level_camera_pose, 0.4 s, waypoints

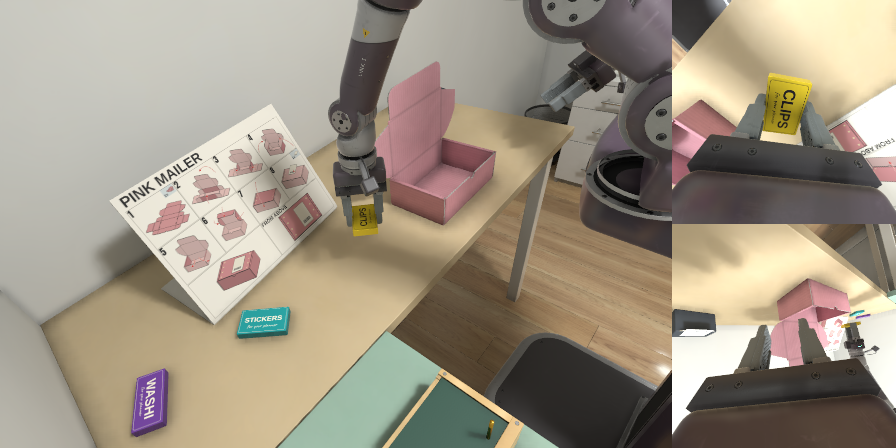R 468 447 916, -78 62 0, 0 0 -100, 40. L -16 492 607, -2 100 0, -100 -2 0, 49. Base. Camera 605, -10 64 77, 99 15 0
R617612479422562500500500400040 L496623402498600500400498500049 B500500500

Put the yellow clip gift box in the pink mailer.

L527623430499600500410499457045
